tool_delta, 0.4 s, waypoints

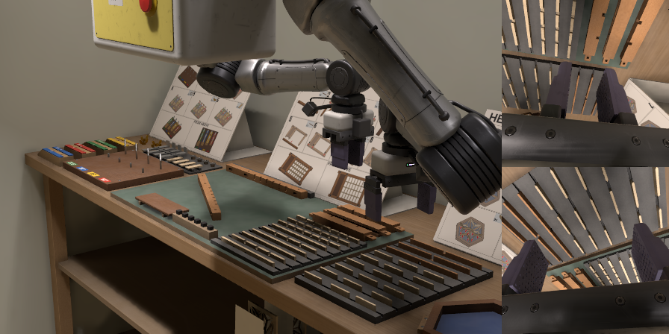R 258 428 1256, 0 100 0, -93 0 -36, 94. L 195 405 1494, 0 100 0, 81 0 59, 31. Base. Camera 581, 0 27 96, 100 1 0

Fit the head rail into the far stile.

R499500500 L501500500 B500542501
